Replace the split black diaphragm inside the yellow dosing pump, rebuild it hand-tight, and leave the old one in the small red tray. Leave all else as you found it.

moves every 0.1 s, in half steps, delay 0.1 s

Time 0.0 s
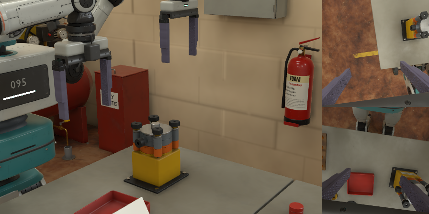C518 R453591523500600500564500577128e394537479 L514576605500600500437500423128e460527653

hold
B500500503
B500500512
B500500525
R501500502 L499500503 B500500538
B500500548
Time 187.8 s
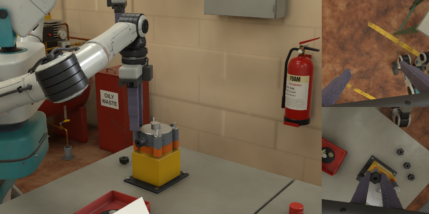C518 R483609542500600500531500595026e450558475 L463576687500600500500500400128e390527689

R500500500500616500500
R500500500500616500500e490478502
R500500500500614500500
R500500500500614500500
R500500500500614500500e490478502
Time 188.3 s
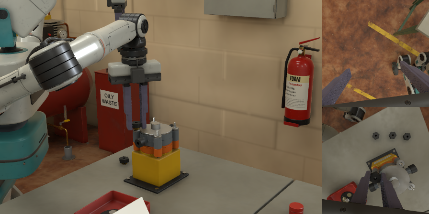C518 R483609542500600500599500516026e448552476 L463576687500600500500500400128e390527689

R500502500500614500500
R500502500500614500500
R500502500500614500500e487476506
R500502500500614500500
R500502500500616500500
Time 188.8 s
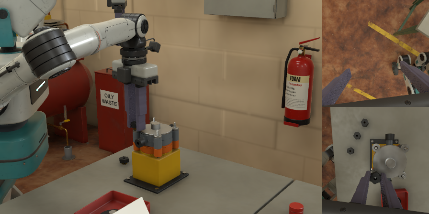C518 R483609542500600500560500420026e445546477 L463576687500600500500500400128e390527689

R500502500500616500500e486474508
R500502500500614500500
R500502500500614500500
R500502500500614500500
R500502500500614500500e482470514
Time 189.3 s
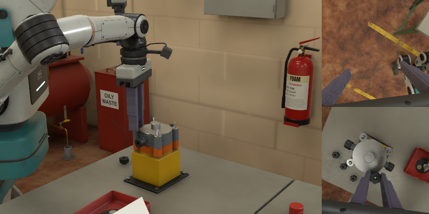C518 R483609542500600500456500410026e441539479 L463576687500600500500500400128e390527689

R500502500500614500500
R500502500500614500500
R500502500500606500510
R500502500500566500500
R500502500500524500500
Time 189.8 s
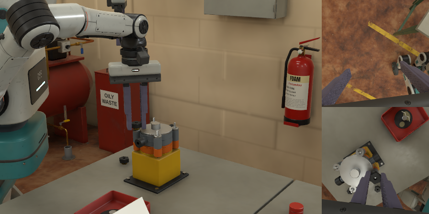C518 R483609542500600500401500490026e437532483 L463576687500600500500500400128e390527689

hold
hold
hold
R502498499500450500500
R502498499500402500500e513522485
R500500500500388500500
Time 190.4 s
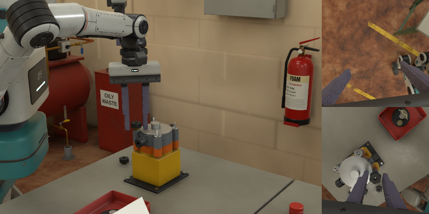C518 R483609542500600500402500479036e437532483 L463576687500600500500500400128e390527689

R498500501500386500500
R500500500500384500500
R502500499500386500500e515524489
R500500500500386500500
R498500501500386500500
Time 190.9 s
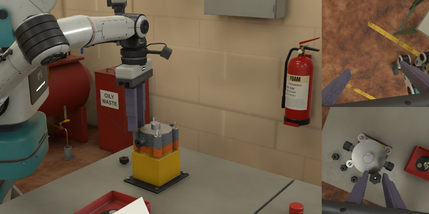C518 R483609541500600500473500404036e442540479 L463576687500600500500500400128e390527689

R500502500500386500500
R500500500500386500500e510522493
R500500500500386500500
R500500500500386500500
R500500500501386502500e511520495
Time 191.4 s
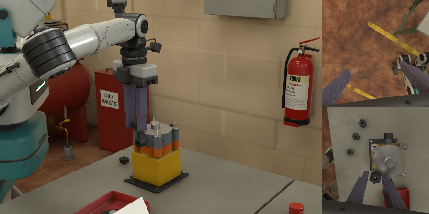C518 R483609542500600500573500431036e445547477 L463576687500600500500500400128e390527689

R500500500500386500500
R501500502500386500500
R500500500500386500500
R500500500500386500500e506516499
R500500500500386500500
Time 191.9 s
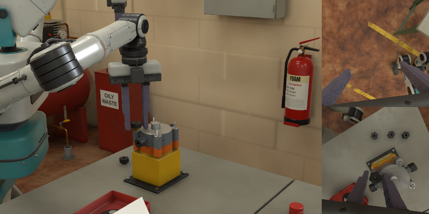C518 R483609542500600500595500532036e448553476 L463576687500600500500500400128e390527689

R500500500500386500500
R500500500500384500500
R500500500500384500500e507514501
R500500500498386501500
R500500500500386500500
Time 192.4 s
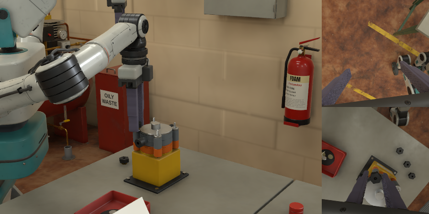C518 R483609541500600501514499599036e450558475 L463576687500600500500500400128e390527689

R500500500500394500464
R500500500500434500500
hold
hold
R500500500500500500500
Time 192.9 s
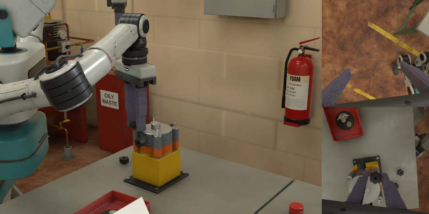C518 R483609542500600500445500583036e452562476 L463576687500600500500500400128e390527689

Re497492499
R500500500499508498500
R500500500500548500500
R500500500500592500500
R500500500500612500500
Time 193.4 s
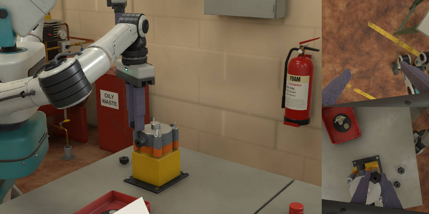C518 R483609542500600500458500591026e452560476 L463576687500600500500500400128e390527689

R500500500500614500500e491480500
R500500500500614500500
R500500500500614500500
R500500500500614500500e490476502
R500500500500614500500
